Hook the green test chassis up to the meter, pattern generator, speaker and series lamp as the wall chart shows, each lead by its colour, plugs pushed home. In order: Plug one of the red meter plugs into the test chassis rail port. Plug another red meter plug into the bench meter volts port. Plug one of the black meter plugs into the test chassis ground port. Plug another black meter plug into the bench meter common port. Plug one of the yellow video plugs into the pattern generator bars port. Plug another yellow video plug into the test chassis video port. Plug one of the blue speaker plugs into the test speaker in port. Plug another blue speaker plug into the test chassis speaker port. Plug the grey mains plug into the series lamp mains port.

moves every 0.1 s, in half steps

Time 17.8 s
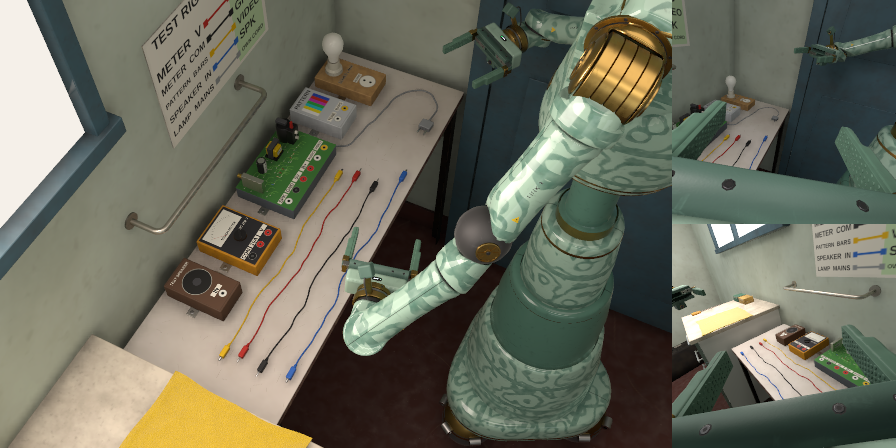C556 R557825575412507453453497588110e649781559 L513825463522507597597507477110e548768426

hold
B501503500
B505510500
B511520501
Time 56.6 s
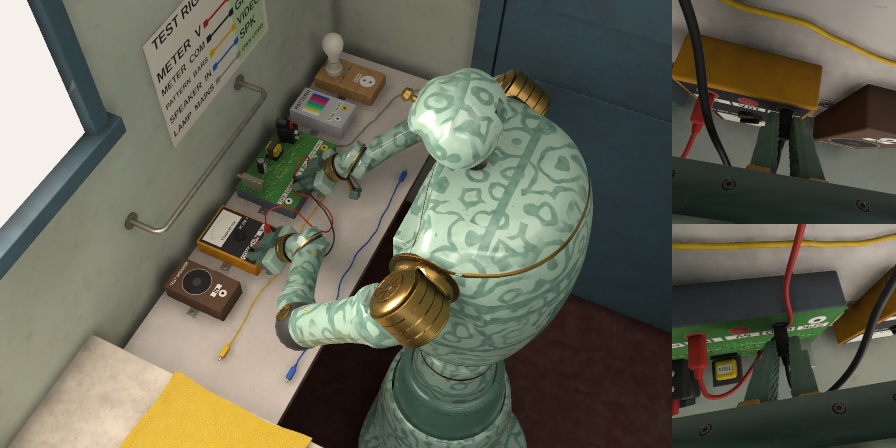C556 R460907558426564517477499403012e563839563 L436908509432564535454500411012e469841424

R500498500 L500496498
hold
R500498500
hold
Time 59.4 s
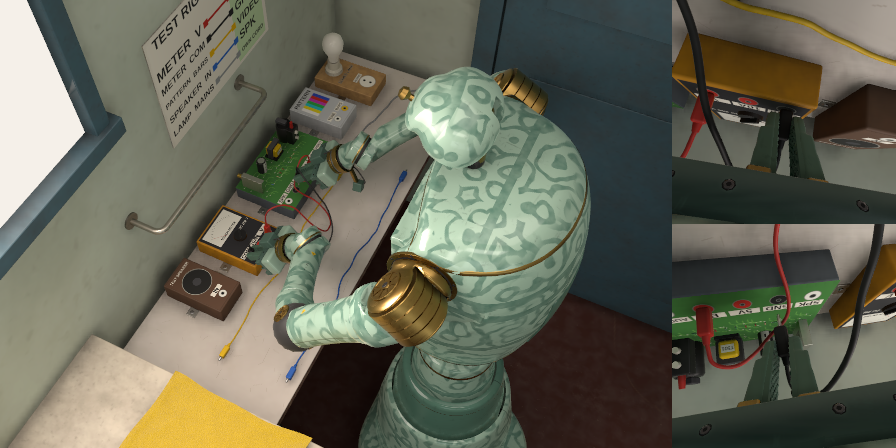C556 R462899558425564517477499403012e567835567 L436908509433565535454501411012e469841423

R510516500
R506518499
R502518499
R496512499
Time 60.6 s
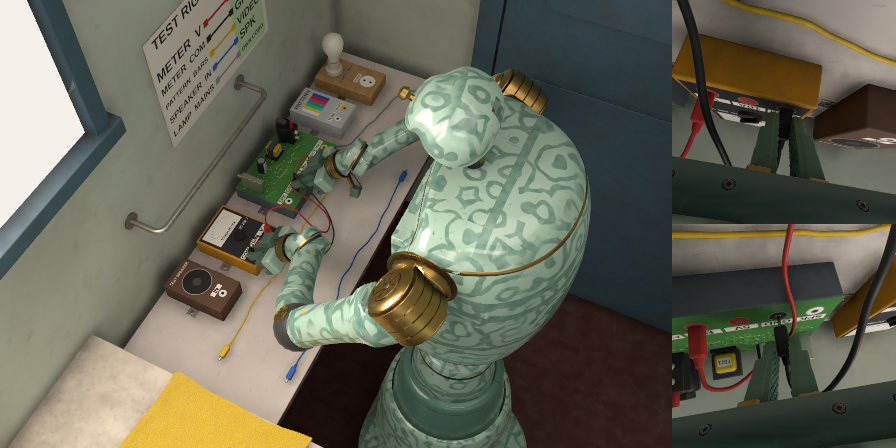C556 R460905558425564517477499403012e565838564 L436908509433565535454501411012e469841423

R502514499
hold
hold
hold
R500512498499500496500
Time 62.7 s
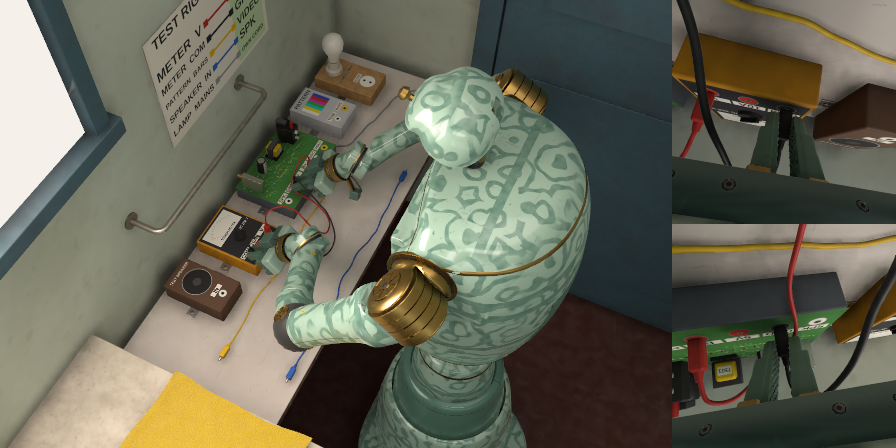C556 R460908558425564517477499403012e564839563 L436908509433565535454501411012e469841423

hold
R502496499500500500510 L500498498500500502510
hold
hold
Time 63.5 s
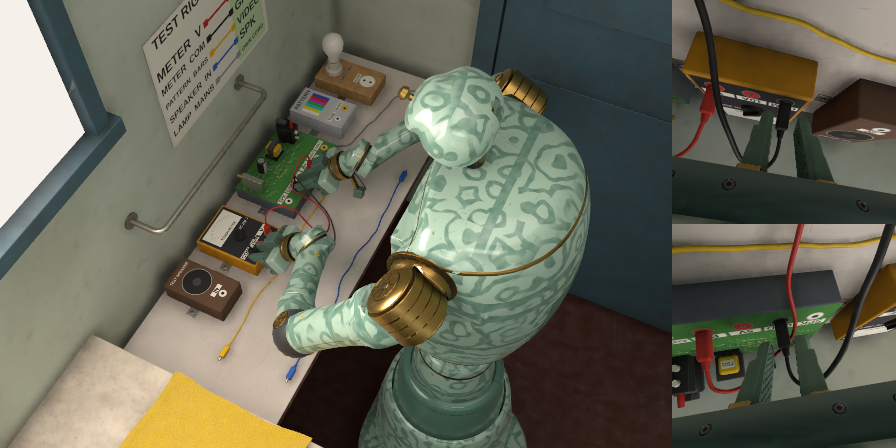C556 R464904557425564517477499403022e566838565 L440903506432565535454500411022e469841421

R570444482 L574436448502504492500e488508427
R582434474 L584428429503508486500e491506407
R586432467 L584430413502512482500e491500397
R587436461 L580438404501512480500e494492396
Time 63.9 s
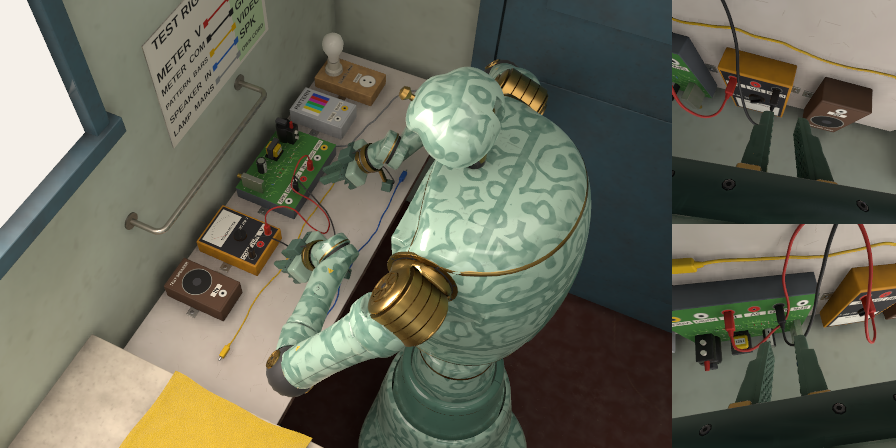C556 R482891551425565517477499403022e582831571 L458889490443571541448507415022e467842402

R588438459 L577442399498512481500e499486399
R574448464 L566450411497508485500e503486417
R553464474 L548464435498504491500e505492444
R530480485 L527480463499502496500
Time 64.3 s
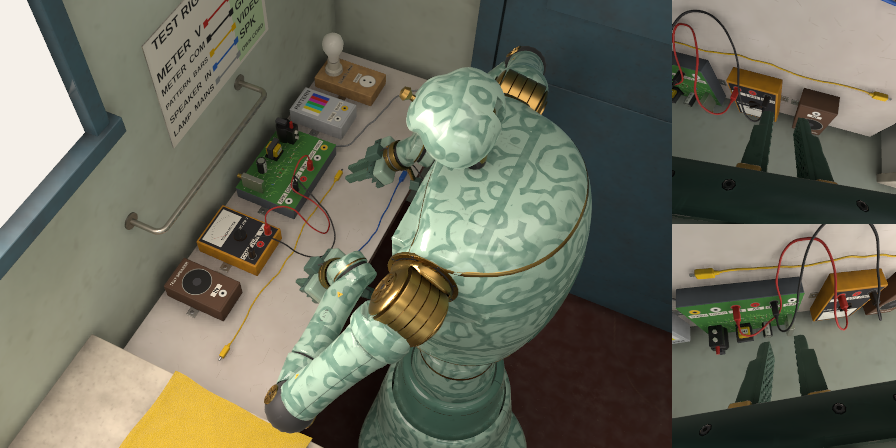C556 R496881545425564517477499403022e593823573 L470879473452576543444512418022e467840384

R512492495 L510492486
hold
L500500498
hold
B498498496
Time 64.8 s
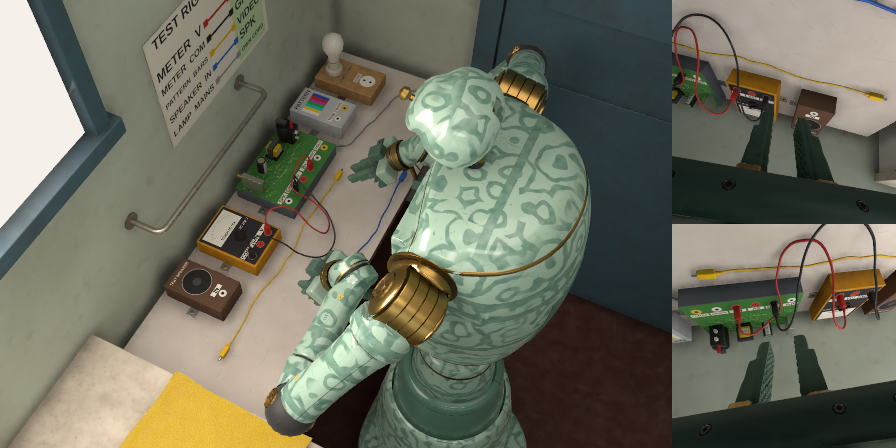C556 R496880544425564517477499403022e594822574 L471878472452576543444512418022e467839382

B493492484
B487484470
B482479460
B480477456
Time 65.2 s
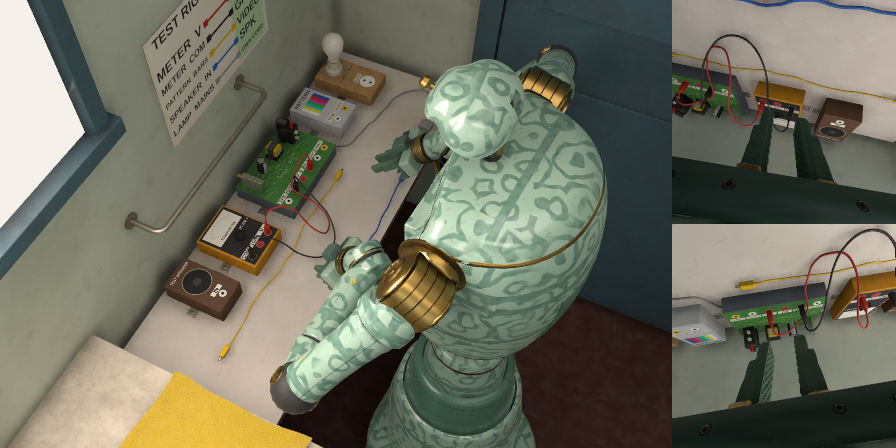C556 R514880553427564524468499405022e611823573 L482878484457576548437512424022e469839392

B483479460
B488485471
B494493486
hold
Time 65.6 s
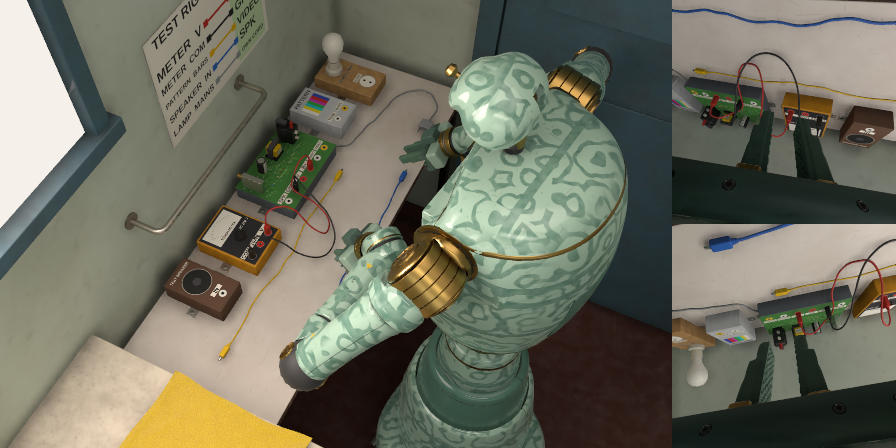C556 R528880558429564529462499408022e629822571 L491878491460576550432511428022e472839403

hold
hold
hold
R483486504515498489500 L476488490489504510500
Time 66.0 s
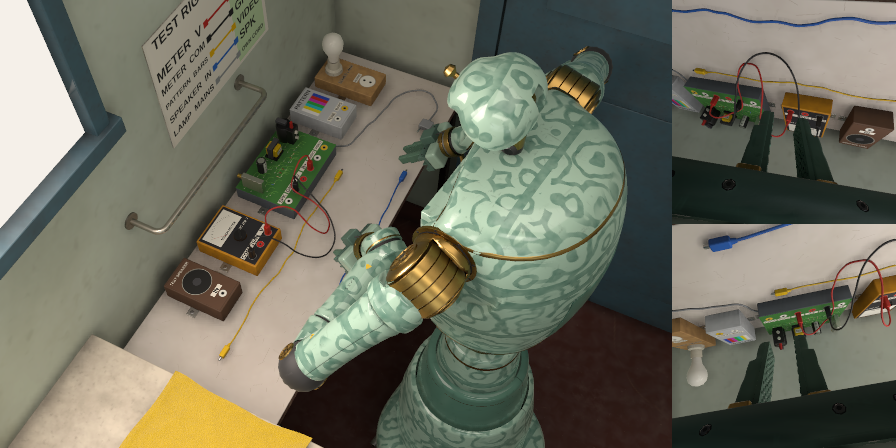C556 R528880558430565530462500408022e629822571 L490878491460577550431510428022e472839403

R461474507532494477500 L448476477477508521500
R448466510544488461500 L427468469460514530500
R445462514551484448500 L420462465446518537500e470474522
R448462512551482440500 L420462465436522534500e470472530
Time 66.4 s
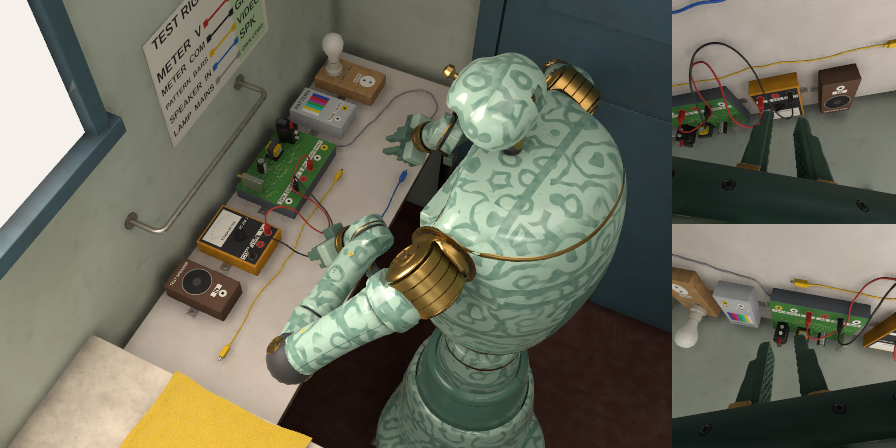C556 R517873561447571546478541411022e613832570 L475871484446578531425472440022e467835404

R452464511544480434500 L424464466430524527500e476476533
R455468508535476430500 L428468465428524516500e476476533
R457470508527474428504 L432470467426524507504e457446541
R457470506518472430500 L436472468427526497500e438404545
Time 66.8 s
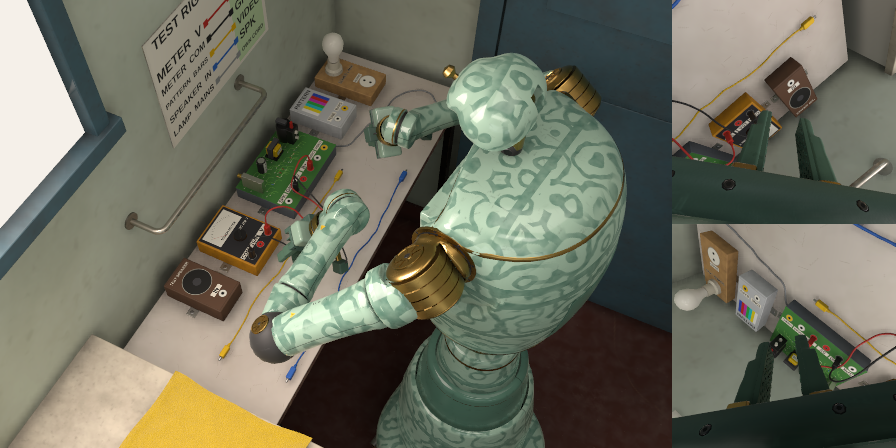C556 R507867563475579557521561424026e586838566 L459865477441581499421442479026e460827411

R455470506510470430500e389488472 L436470466429526487500e437382541
R454472504501468433500e393456493 L435472462431524478500e450386529
R452472501492466437500e397416517 L436472465436524468500e466400521
R450474503485466441500e405402519 L434474466443526462500e478422507
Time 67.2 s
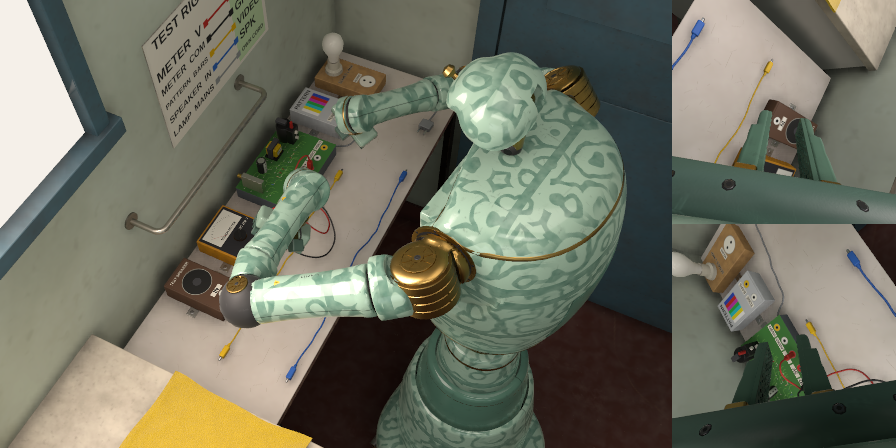C556 R497861564502585553565539435026e563828564 L445860469452582469412457522026e450804418

R448474504480466446500e412412500 L430478465451526456500e488454497
R438482502474464453500e419434477 L425488462460526454500e494480490
R434492501474466461500e425452460 L426498464469524456500e498494491
R453510499481476475500e451474464 L448512475482516471500
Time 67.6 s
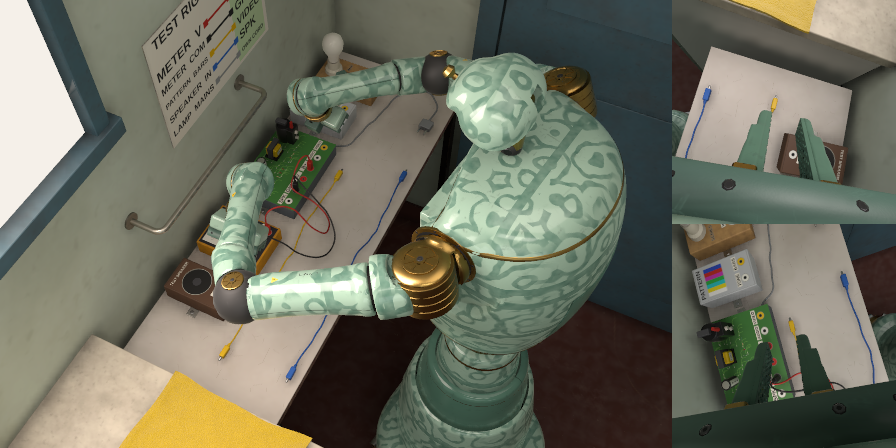C556 R484858564520589541586503450026e544813560 L430858462473584453411496544026e448798416

R478522499490488489500e478490480 L474520488491508486500
R494516501496494499500 L495514497
hold
L502500500
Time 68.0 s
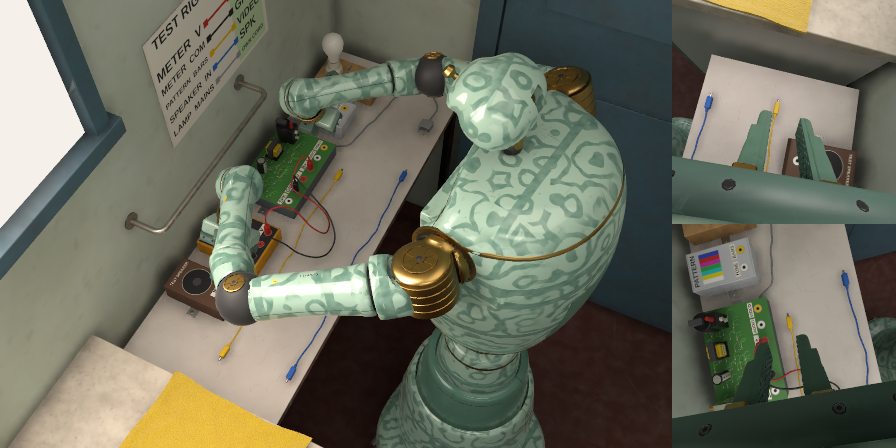C556 R482861564521590539588499453026e541811557 L428861461475584452411500546026e449800417

hold
R500502500
R502508500 L500506500e498498501
R502518500e498508508 L500518500e495502503
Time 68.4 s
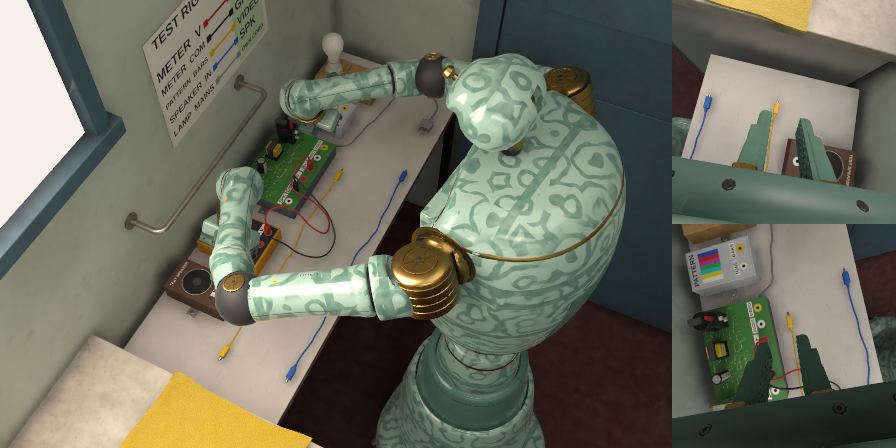C556 R482863564520590539588500453026e541812557 L428862461475584452411500546026e449800417

R500530500e497516512 L500528500e493510503
R500540500e497528512 L500538500e491520504
R500548500e497536512 L502550500e491528504
R500550500e495538511 L502552500e491534504
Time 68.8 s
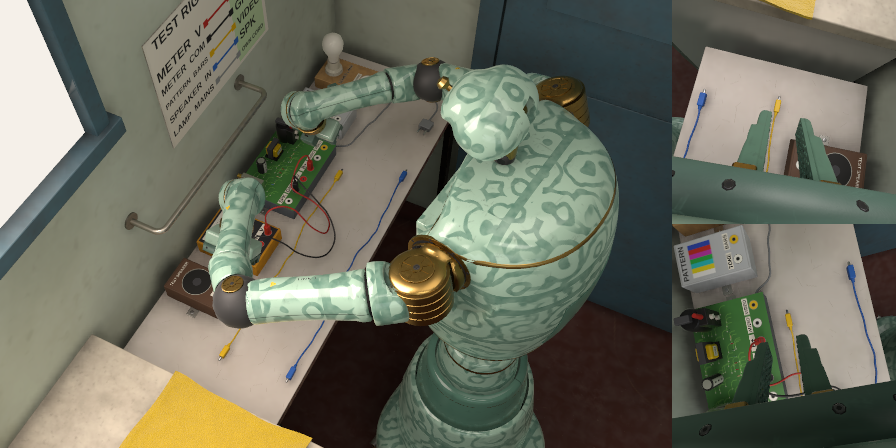C556 R482872564521590539588500453026e541818560 L428872461475584452411500547026e447804418

R500546500e495536513 L500544500e491534504
R500540500e495534513 L500538500e489532502
R502538500e495534513 L502540500e491532502
R502538499498500500500e495532513 L502538500500500498500e491532502
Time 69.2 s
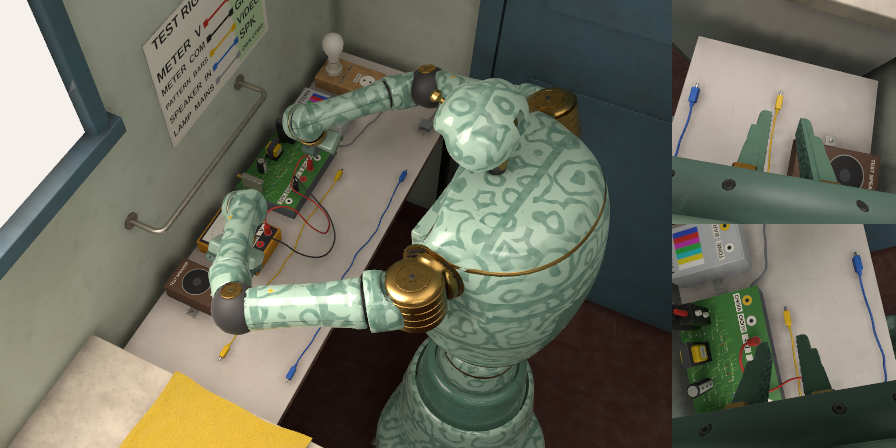C556 R482880564520590539588500453026e540826562 L428880461474584452411500547026e445812418

R500540500e495532513 L500538498e491532502
R500538500e493532513 L500538498e489530502
R502540499e494532515 L500540500e489532504
R502536500e492530515 L500536500e489532504
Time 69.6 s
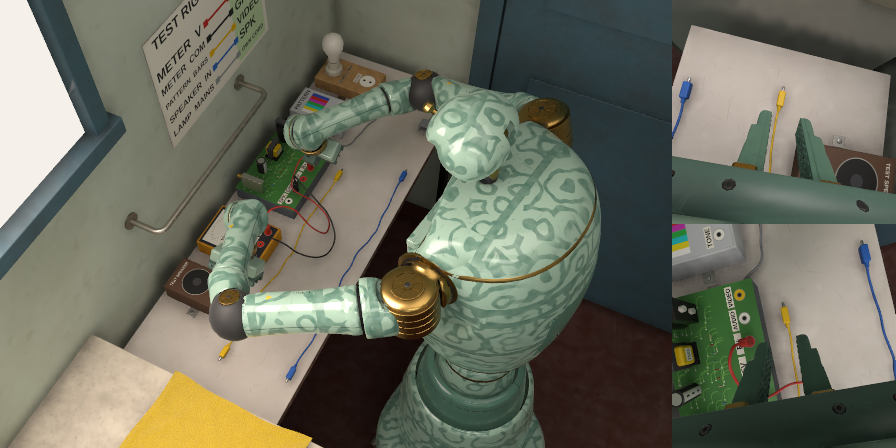C556 R482889564521590538588500453026e539832566 L428889461475584452412500547026e443818419

R502538500e492530515 L502538499e489532504
R500536500e492528515 L502536500e489532504
R500540498e490528514 L502540500e488534505
R500538500e490526516 L500538500e489532504
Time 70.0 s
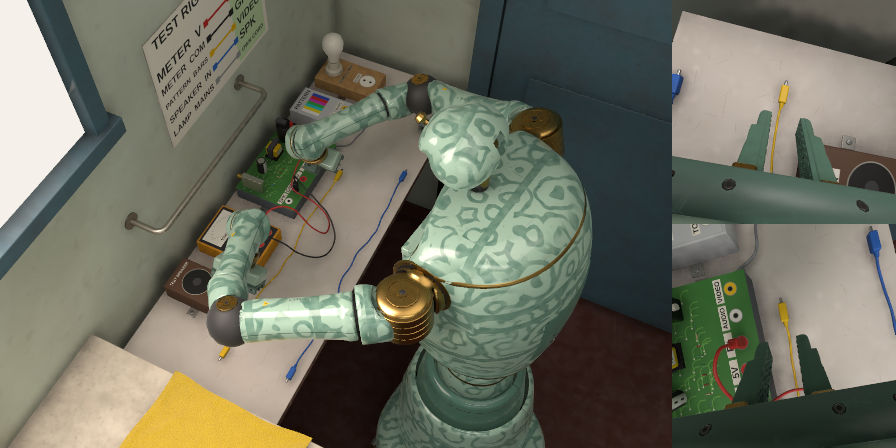C556 R482899564521590538588500453026e537839569 L428898461475584452412500547026e441825419

R502538500e490526516 L500538498e489530504
R502534500e490522516 L500536500e488528505
R500528498e490516518 L502530500e486524505
R500520498e488508518 L502520499500500502500e487516503
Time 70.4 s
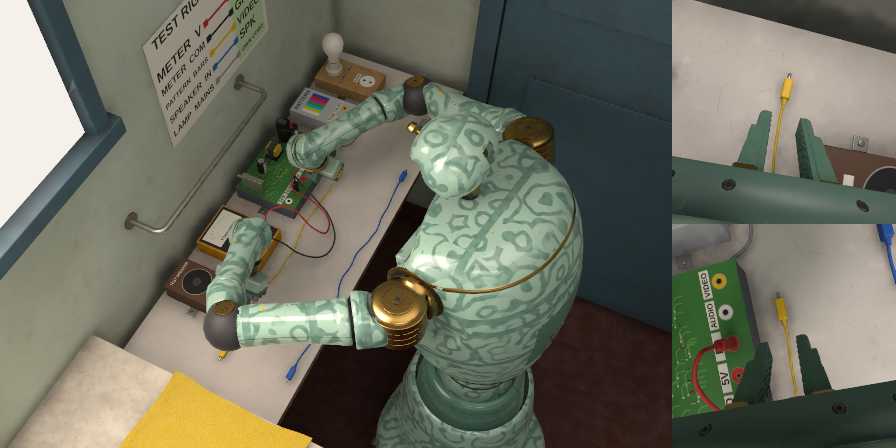C556 R482906564521590538588500453026e536843573 L428905461475584452412500547026e438832420

Re491496510 Le493502503
R502500500502500500500
hold
R502502499
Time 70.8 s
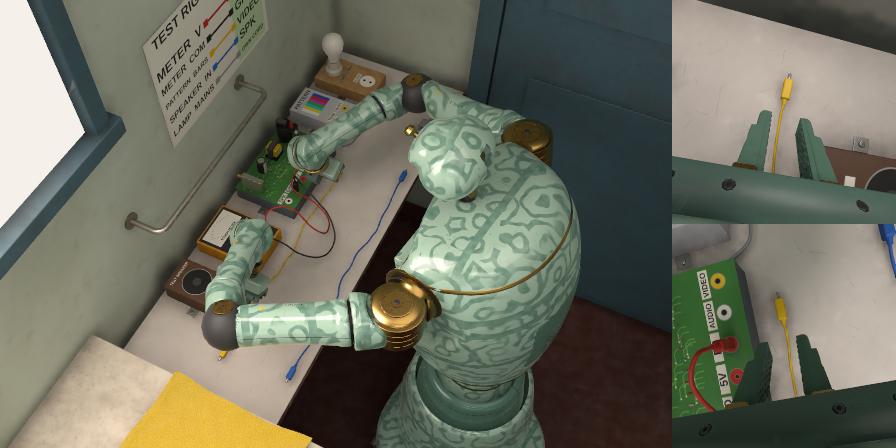C556 R482906564520590539588500453026e535843574 L428906461474584452412500547026e437832420

hold
hold
R514508510502502499500 L493512486
R531522526507502496500 L483530469
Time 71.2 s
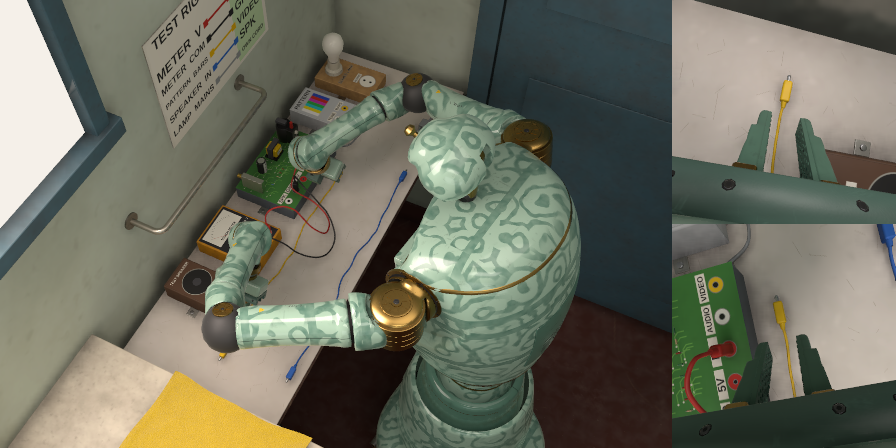C556 R483907565521589540588500453026e535843574 L427907460474584452412500547026e437832419

R542538539512500493500 L474550455
R545550544514500491500 L471562448500502500500
R535546535512502493500 L479556458
R520532521 L488538474
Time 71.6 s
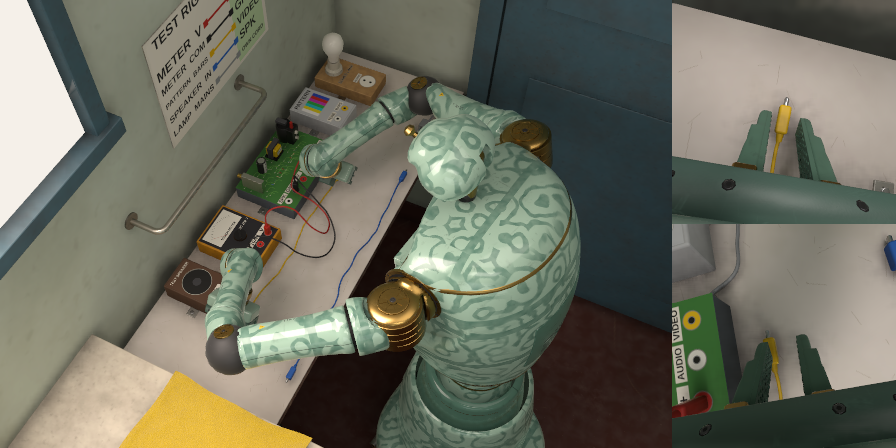C556 R492917574526584548588499452026e539848577 L421919450474584452412501547026e438840412

R508520510 L495522488
R503514503 L499512498
R500510498 L500508500
L502506500500500500474
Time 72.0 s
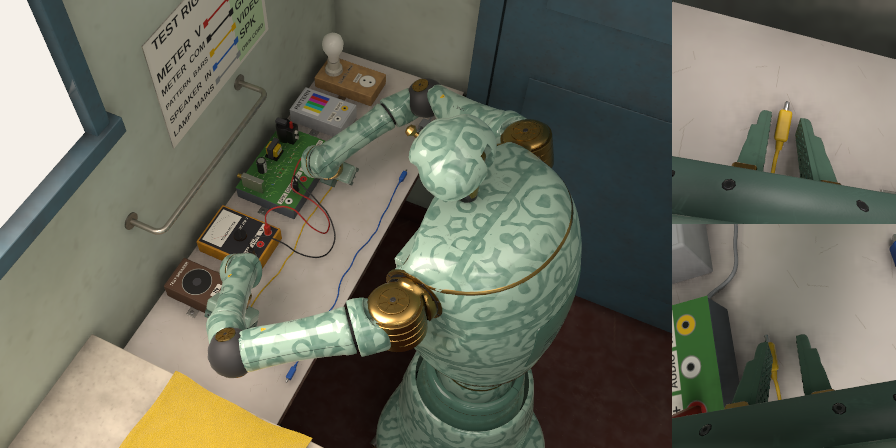C556 R492918575526584548588500452026e540850577 L421921449474584452412500548026e439842411

R507510496 L502508500
R516510492
R524512487
R526512486 L496508501502500500500
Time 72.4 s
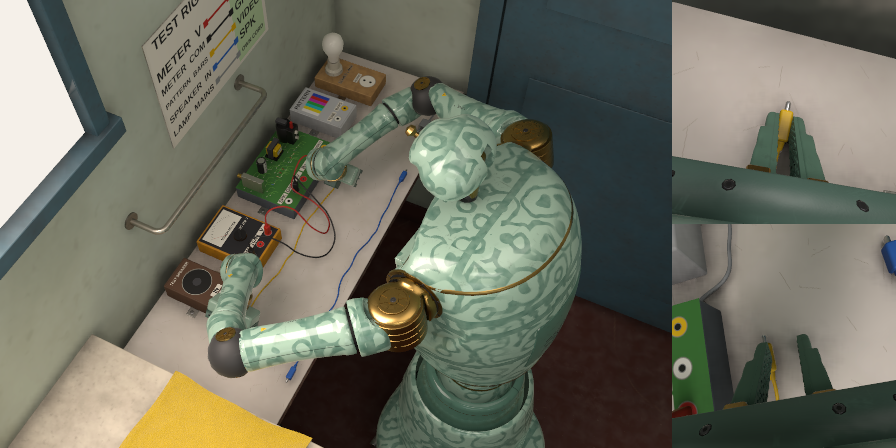C556 R495918573525583549588502452027e541849578 L422921449475584451412501547012e439842411

R521508489
R512500495
R505490497
R500480498497500497500
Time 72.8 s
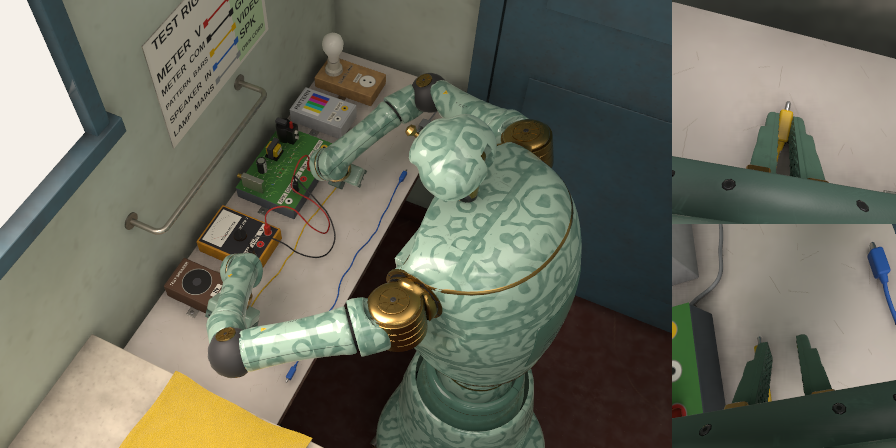C556 R497917572526584548588500452026e542848579 L422921449475584451412501547012e439842411

R483476494
R460484486
R460492485
hold
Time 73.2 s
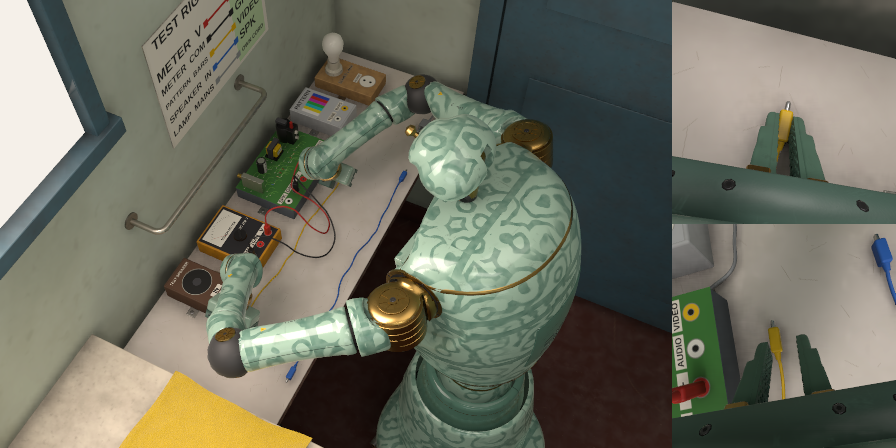C556 R491914570526584547588499452026e538846576 L422921449475584451412501547012e439842411

hold
hold
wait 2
R498502501
R495502503
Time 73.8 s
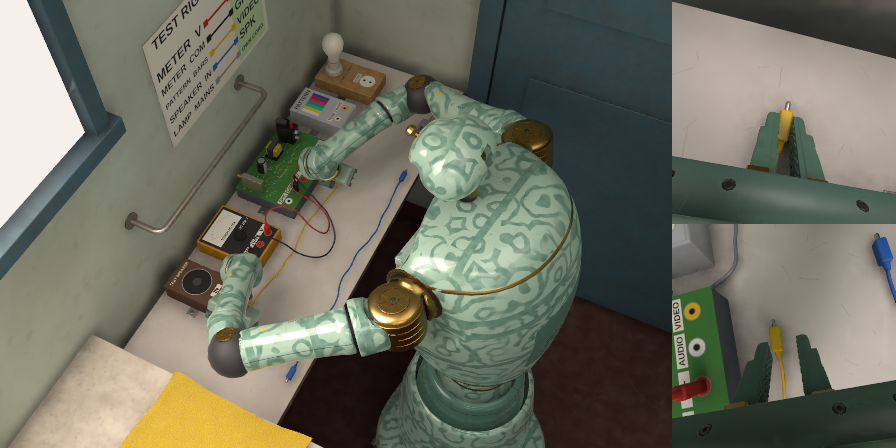C556 R491914570526584547588500452026e538846576 L422921449475584451412501547012e439842411

hold
hold
R496518509490502506500
R493532519481504510500
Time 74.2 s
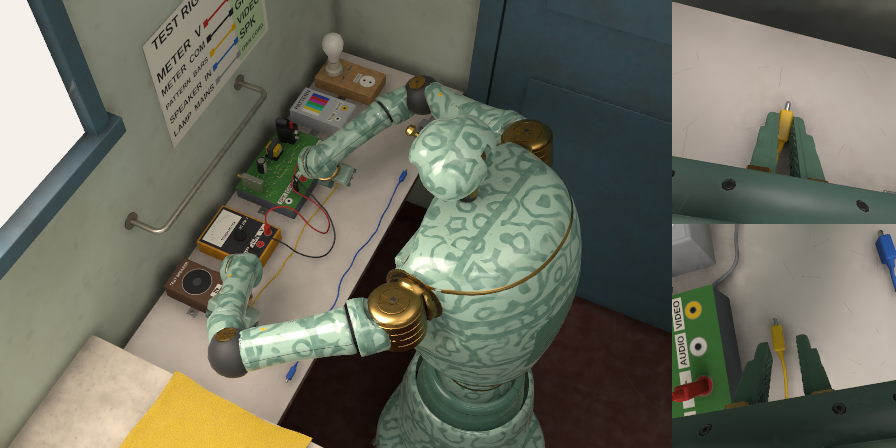C556 R490914570525585547588500452026e539847576 L422921449475584451412501547012e439842411

R497534520486504509500
R501528513493502504500
R501520506
R500514502
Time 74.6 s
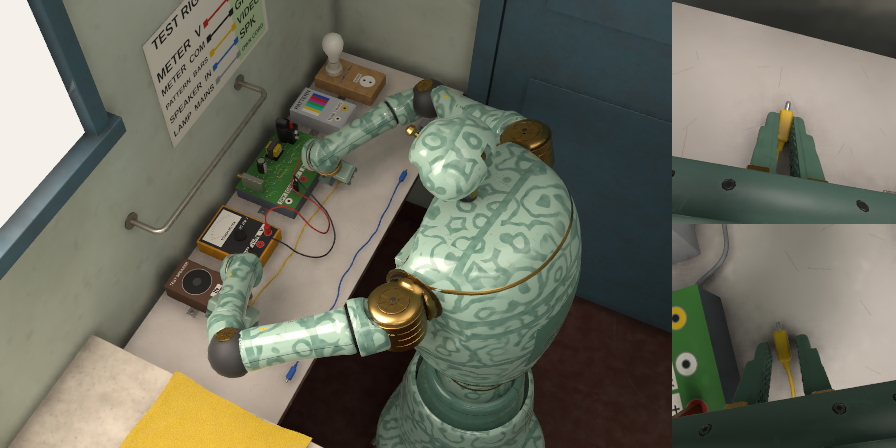C556 R490921574522590538587500450026e543852578 L422921449475584451412501547012e439842411

R498508500
R498506500
hold
hold
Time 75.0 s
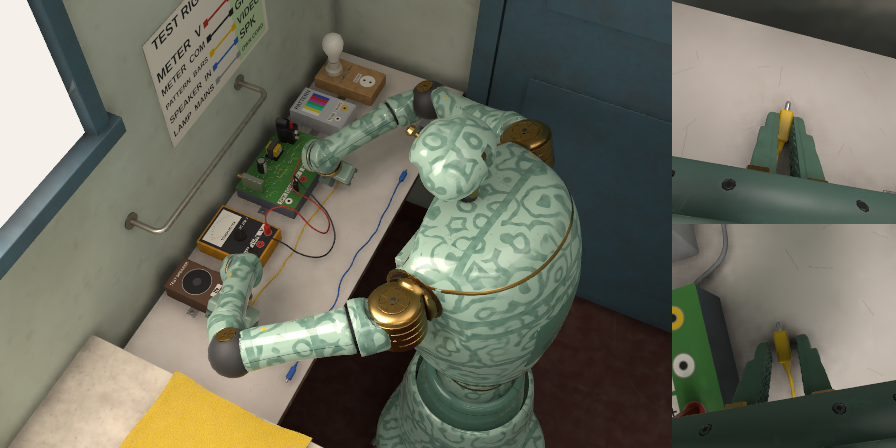C556 R490922574522590538587500450026e542852578 L422921449475584451412501547012e439842411

R498506500500500500474
hold
hold
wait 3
R498490501 L497486505
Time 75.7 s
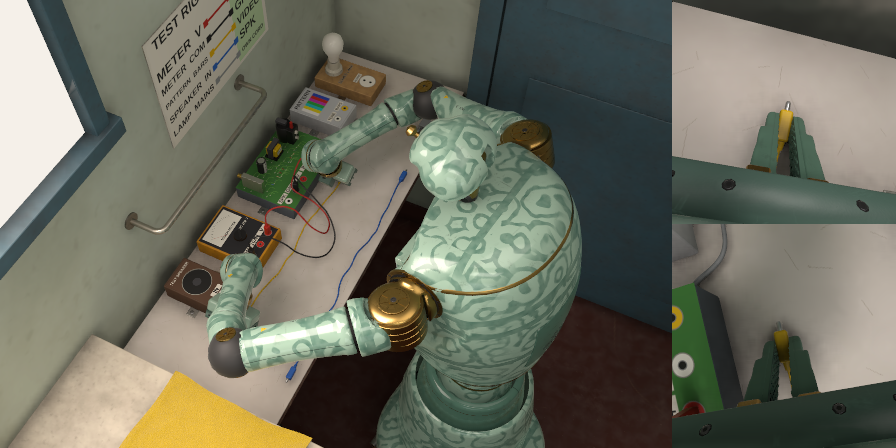C556 R490922573523590538587499450012e542852577 L422921449475584451412501547012e439842411

R498472501501502502500 L502460511501500502500
R503444507506508508500 L514424530504496509500
R506426510514514511500 L528404554508492520500
R507424516520520519500 L539412579510490527500
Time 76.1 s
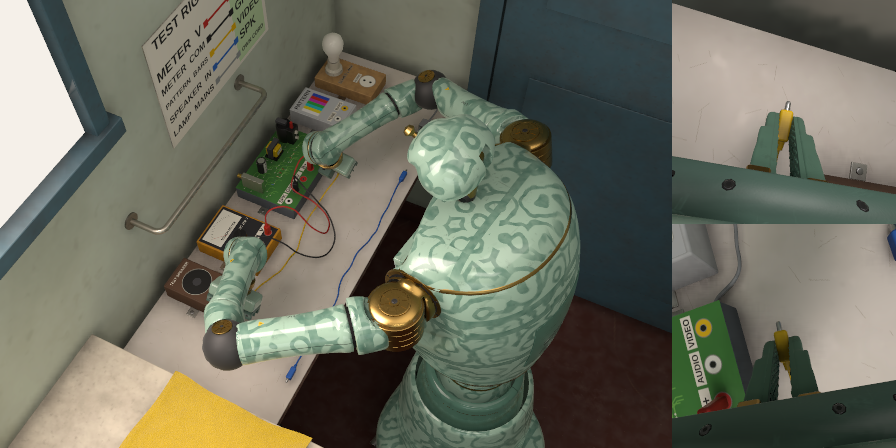C556 R490911575520589542584507446012e543845581 L424908455469583454411492545012e437834414

R505432522525524524500 L545430595514490530500
R508440529526526531500 L549448604517490533500
R511446533525526535500 L552460609523488534500
R510454535522524538500 L553472613531488534500
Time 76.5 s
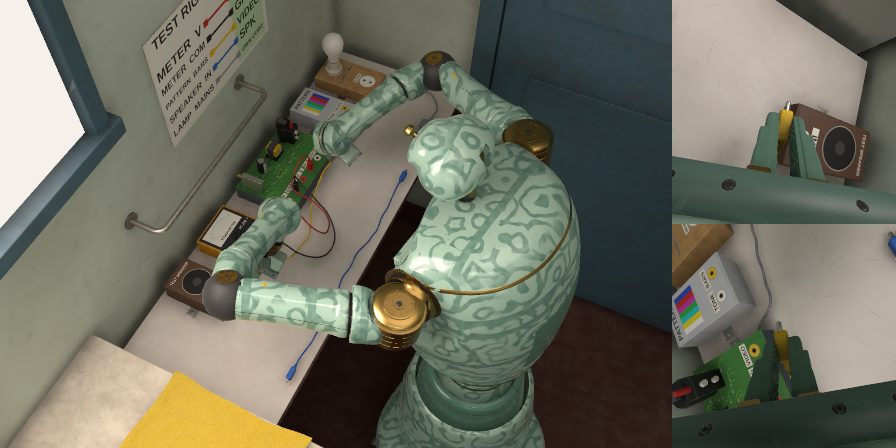C556 R492898581509583555568535435012e548835585 L434896477453579462413465535012e438823435

R511462540519522541500e542488524 L553480613537490533500
R513468542516520545500e553500527 L553484613542492532500
R514474544513520548500 L553488613546492529500
R514482544508518551500 L553492613554492525500e539506577
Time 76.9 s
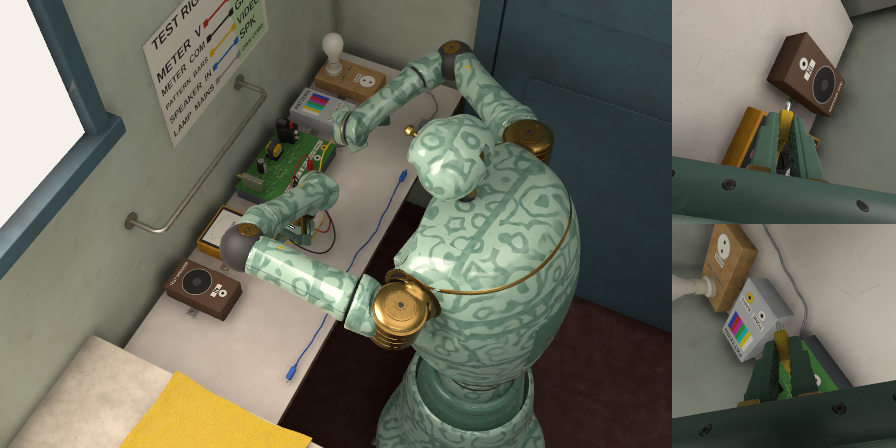C556 R494891590492576565541562432012e559834591 L445892502436574480423438514012e446819457

R512488544506516553500 L553496613557494520500e539516569
R512494544501514556500 L553498615560496514500e537522560
R514498544497514557500 L555500616562496508500e537528554
R512498544491512557500 L555500618563498503500
